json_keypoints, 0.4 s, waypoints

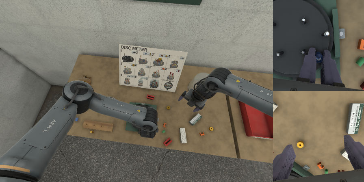R 480 -270 138, 0 0 -100, -56 -83 0, 94. L 352 -52 58, 30 -8 -95, -26 -96 0, 15. Base. Head 7 66. Camera 219 7 836, 40 5 -91, 12 -99 0
{"right": {"points": [480.1, -270.2, 258.1, 512.4, -222.8, 138.3, 448.3, -317.1, 137.9]}, "left": {"points": [316.6, -42.7, 172.6, 347.7, -69.1, 58.5, 356.9, -35.5, 58.5]}, "base": [0.0, 0.0, 0.000], "head": [0.123, 1.152]}

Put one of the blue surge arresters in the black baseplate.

{"right": {"points": [480.0, -270.3, 257.8, 512.4, -222.9, 138.0, 448.1, -317.0, 137.6]}, "left": {"points": [316.5, -42.5, 171.9, 345.8, -76.1, 57.8, 358.9, -28.0, 57.8]}, "base": [-0.1, 0.5, 0.000]}
